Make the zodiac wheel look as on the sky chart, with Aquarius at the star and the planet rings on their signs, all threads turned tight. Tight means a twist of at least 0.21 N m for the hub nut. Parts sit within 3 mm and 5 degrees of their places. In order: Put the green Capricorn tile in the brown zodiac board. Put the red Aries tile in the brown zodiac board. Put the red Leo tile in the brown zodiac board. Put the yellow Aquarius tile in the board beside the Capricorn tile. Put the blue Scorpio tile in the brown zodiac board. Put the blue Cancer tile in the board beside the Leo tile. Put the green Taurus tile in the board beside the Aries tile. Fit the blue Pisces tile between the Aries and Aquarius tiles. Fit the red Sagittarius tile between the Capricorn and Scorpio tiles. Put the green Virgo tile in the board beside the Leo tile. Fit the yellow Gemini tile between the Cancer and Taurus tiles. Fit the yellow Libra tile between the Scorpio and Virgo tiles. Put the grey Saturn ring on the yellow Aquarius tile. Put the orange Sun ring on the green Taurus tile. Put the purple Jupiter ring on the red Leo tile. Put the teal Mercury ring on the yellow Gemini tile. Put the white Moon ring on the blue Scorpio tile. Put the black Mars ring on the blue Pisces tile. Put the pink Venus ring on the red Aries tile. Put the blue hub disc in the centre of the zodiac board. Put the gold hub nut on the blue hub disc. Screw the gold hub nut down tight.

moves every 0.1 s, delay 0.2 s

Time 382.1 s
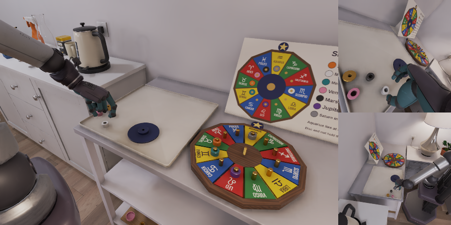C533 R436600404500600500600500498042t515518624i523576625m506575626r490540566l479539559e399495331

hold
hold
R501507499t500505500i500496500m500495500
R501516500
R501522500i500496500m500495500
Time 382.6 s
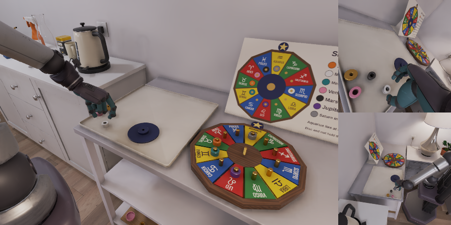C533 R435601404500600500600500498042t515518624i523576625m506575626r490540566l479539559e398495332

R500522500t500504500i500496500m500495500
R500518499i500496500m500495500
R500513499t500503500i500496500m500495500
R500508499t500504500i500496500m500494500
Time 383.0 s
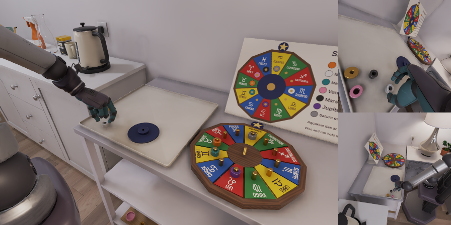C533 R435607404500600500600500498030t515524624i523570625m506568626r490540566l479539559e394497337

Rt500504500i500496500m500495500
Rt500504500i500496500m500494500
Rt500499500i500496500m500500499
Ri500496500
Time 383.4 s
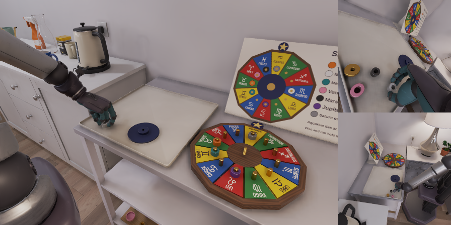C533 R435610404500600500600500498023t515527624i523566625m506563626r490540566l479539559e393498338

Ri500495500
Rt500506499i500500499m500496499
Rt500508498i500500499r500500498l500500498
Rt500507499i500501500r500500497
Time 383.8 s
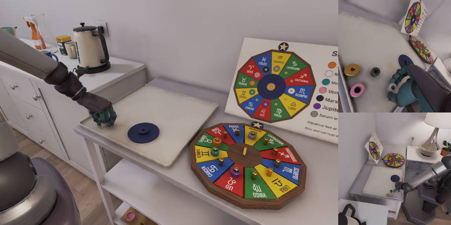C533 R435610404500600500600500498022t515525625i523562626m506563625r490540566l479539559e393498339

Rl500500497
Ri500499500r500500497
Rl500501498
hold
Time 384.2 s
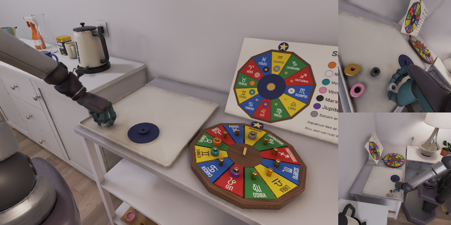C533 R435610404500600500600500498020t515527624i524563625m506563625r491540563l479539557e393498339

hold
R501493499
R502485498
R508473496
R517464492
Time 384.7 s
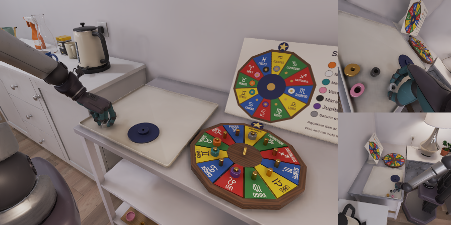C533 R435610404500600500600500498020t515528624i524563625m506563626r491540561l479540555e394498338

R535461485
R553465478
R567475472
R574484469
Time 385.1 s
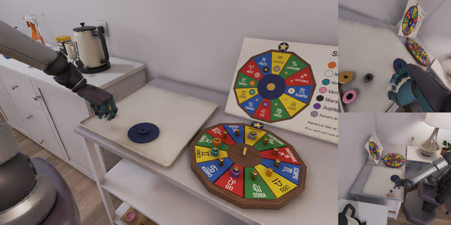C533 R442598401500600500600500498020t515528624i524563625m506563626r491540561l479540555e404493327

R577492467
R578496466t500505499m500495498r499501499l500500499
R578499466t500506499i499498499
R578499466r500501498
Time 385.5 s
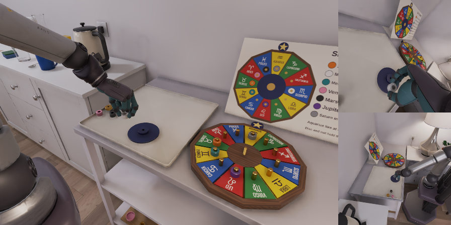C533 R462593393499600500600501498020t515528624i524563625m506563626r491540561l479540555e410492321

R578499467
R579499467i500499500l501501499
R580499466
R580499466
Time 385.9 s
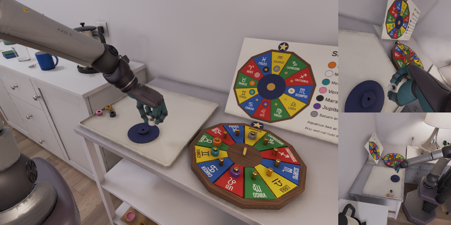C533 R490593381499600500600501498020t516527625i523562625m506562625r490541559l478540554e411493327

R580499467
R580500467
R580500467501501499500
R580501466
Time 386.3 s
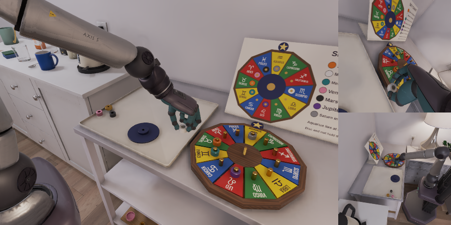C533 R511593372499600500600501498020t516528625i523563625m506562625r490542559l479541553e417495336

R580500466
R579501467
R579501467
R577503468
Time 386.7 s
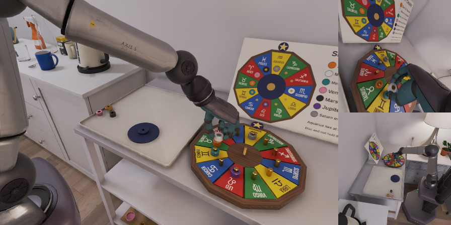C533 R540593360499600500600501497020t516528625i523563625m506562625r490542559l479541553e438500343

R568506471
R556509476
R539511484
R524512491
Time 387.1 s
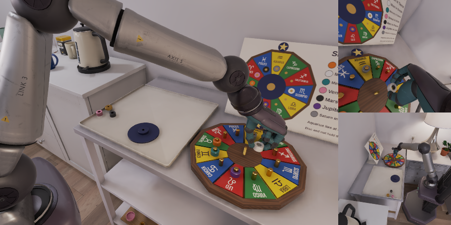C533 R561593351499600500600501497020t516528625i523563625m506562625r490542559l479541553e453506341

R511509496
R504505498t499504499i500499500
Rr499500501l500499501
hold
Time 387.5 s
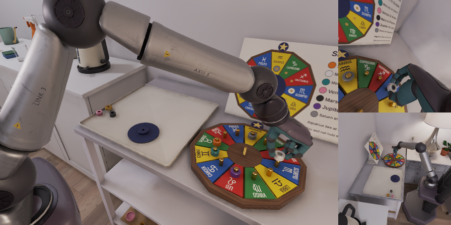C533 R572597347500600500600500497020t516528625i523563625m506562625r490542559l479541553e463511340

hold
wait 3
R499499500
R498499501
hold
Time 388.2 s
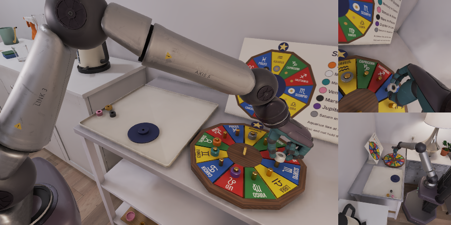C533 R572598347500600500600500497020t515527625i524562625m506562625r490541560l478540554e463511340

R499499500
hold
hold
hold
R500501499499500500500
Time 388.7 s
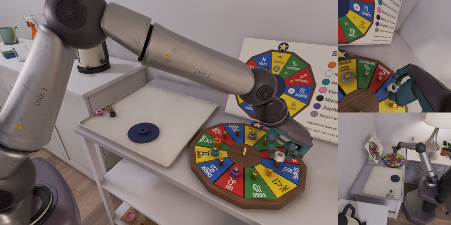C533 R572598347500600500600500497020t515527625i524562625m506562625r490541560l478540554e463511340

R500502499
R500505499
R500506499
R500507499
R500507499
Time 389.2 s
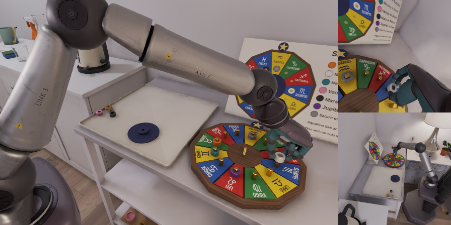C533 R572598347500600500600500497020t515527625i524562625m506562625r490541560l478540554e463511340

R499507500
R499507500
R499506500
R499506500
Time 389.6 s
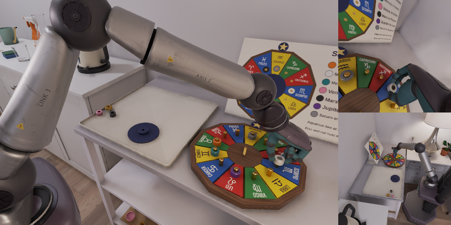C533 R572601347500600499600500497020t515527625i524562625m506562625r490541560l478540554e464512341

R499507499
R499507499
R500506500
R499503500
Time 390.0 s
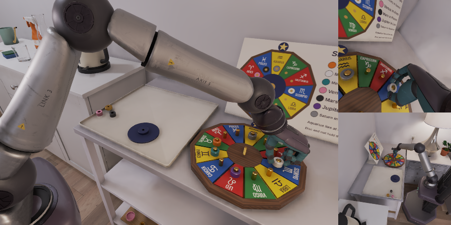C533 R572603347500600499600500497020t515527625i524562625m506562625r490541560l478540554e465513341

hold
hold
Rt500504499m500497499
R500500499t500502500i500500499m500498500
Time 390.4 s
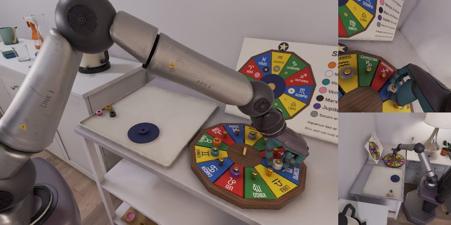C533 R572605347500600500600500497020t515527625i524562625m506562625r490541560l478540554e465513341

R500498499t500499500i500501500m500501500
R500496499t500497500i500503500m500503500
R499491500t500496500i500505501m500505500
R499485500t500490500i500512501m500512500r500500502l500500502
R496480502500499499500t500493500i500510500r500499503
R491477505500498499500t500496500r500499504l500500503
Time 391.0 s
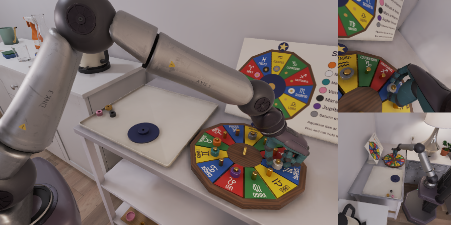C533 R572604347500600500600500497026t515524625i524565625m506565626r490541560l478540554e465513341

R477477512500496500500
R462480519500494500500r500500502
R446485528500491500500r500500502l501500501
R436489534500489500500
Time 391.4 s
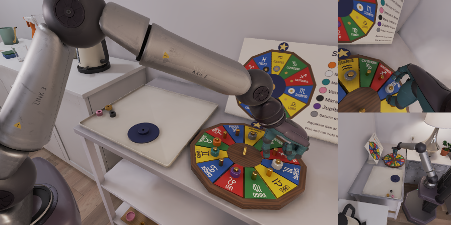C533 R568597349500600500600500499043t515518625i524575625m506575626r490540564l478540558e458508340

R430494538500488500500
R427497539500488500500l500499501
R426499539500488501500
R426499539500488501500
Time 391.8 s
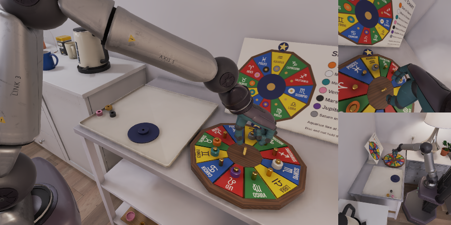C533 R551593358501600499600499509043t515518625i524575625m506575626r490540566l479540558e446502339

R426500539500487501500
R426500540500487501500
R426500539500487500500
R426500539500488500500
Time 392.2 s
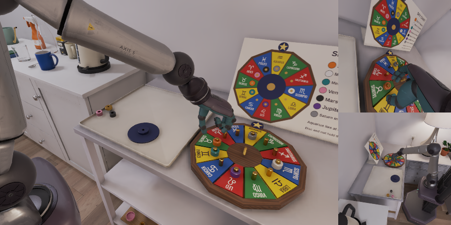C533 R528593371501600499597499523043t515518625i524575625m506575626r490540566l478539559e431496336

R426500539501488501500
R426499539501488501500
R426499539500487501500
R426499539500487500500
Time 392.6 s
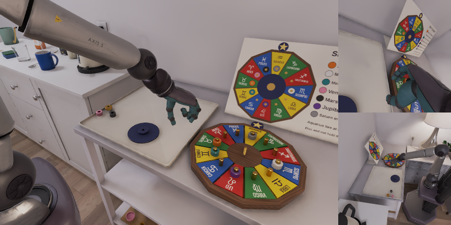C533 R505593385501600500593499536043t515518625i524575625m506575626r490540566l478539559e419493329

R426500539500487500500
R426500539500488501500
R426499539501488501500
R426500539501488501500
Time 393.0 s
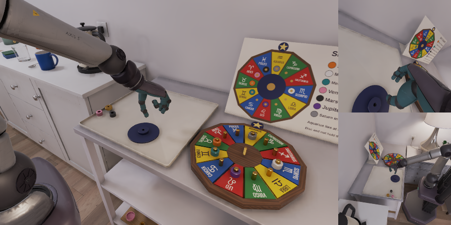C533 R478593399501600500586499550043t515518625i524575625m506575626r490540566l478539559e414492322

R426501539501487500500
R428504537500487500500
R437509533500489500500
R449514526500491501500
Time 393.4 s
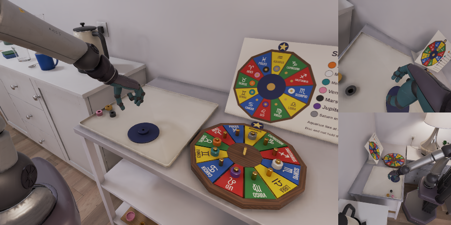C533 R458593411501600500580499560043t515518625i524575625m506575626r490540566l478539559e413492322

R467517517
R481517509
R492512503
hold
